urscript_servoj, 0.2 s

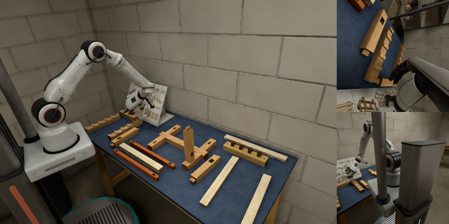R joints -10 47 94 -105 -75 -3, 594 289 111, 37 60 -71, -92 36 -17, 48, tips 21 32 176, 34 101 178, 9 101 178, -14 57 94, -30 55 85. Torso joints 588. Base. Camera 96 -1011 804, 45 76 -47, 83 -55 -10
servoj([-0.1790, 0.8212, 1.6419, -1.8269, -1.3128, -0.0452])
rq_move(166)
set_thumb([0.021, 0.032, 0.176])
set_index([0.034, 0.101, 0.178])
set_middle([0.009, 0.101, 0.178])
set_ring([-0.014, 0.057, 0.094])
set_little([-0.030, 0.055, 0.085])
set_torso([0.588])
set_base([0.000, 0.000, 0.0000])

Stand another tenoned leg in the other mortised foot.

servoj([-0.2501, 0.8738, 1.5071, -1.9114, -1.4136, 0.0702])
set_thumb([0.021, 0.031, 0.176])
set_index([0.033, 0.101, 0.178])
set_ring([-0.014, 0.056, 0.093])
